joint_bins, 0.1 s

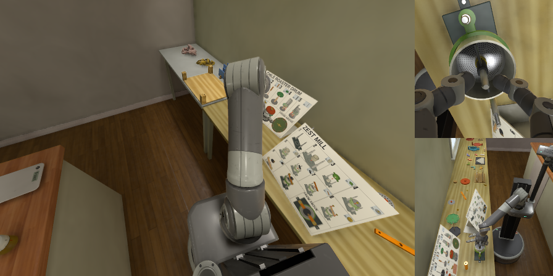R joints 9 39 -32 91 2 61 36, 566 -336 162, -1 -10 -100, -13 -99 10, 23, tips 0 -25 176, 30 122 160, 0 22 177, -30 121 160. Torso joints 861. Base. Head -16 52. Camera 13 135 826, 60 -17 -78, -28 -96 0

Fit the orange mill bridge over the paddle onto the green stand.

128 128 128 128 128 128 128 40 128 128 128 128 128 128 128 128 128 128 128 128 128 128 128 128 128 128
